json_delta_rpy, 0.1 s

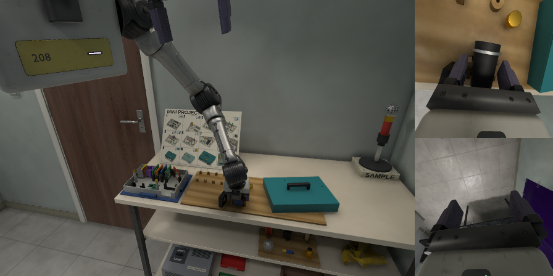R 437 51 651, 5 14 -99, 91 40 11, 94. L 336 396 45, -13 44 -89, 92 38 6, 60. Base. Camera 702 -264 640, -56 72 -41, 80 60 -4

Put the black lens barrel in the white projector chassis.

{"left": {"grip": 0.40}}
